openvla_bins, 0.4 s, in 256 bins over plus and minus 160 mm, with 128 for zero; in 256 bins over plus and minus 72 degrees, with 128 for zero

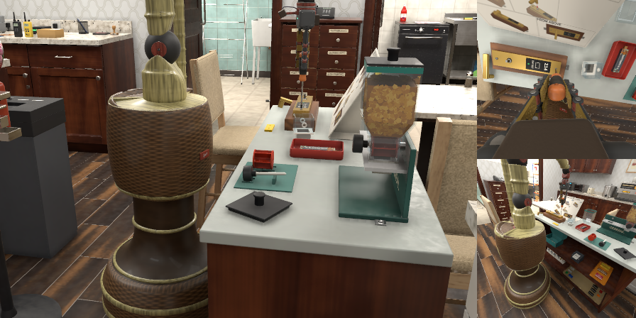R 228 -340 1708, -1 94 33, 2 33 -94, 31. Base. Camera 1241, 0 -94 -33

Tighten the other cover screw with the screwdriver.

126 127 130 128 212 156 0 128 128 128
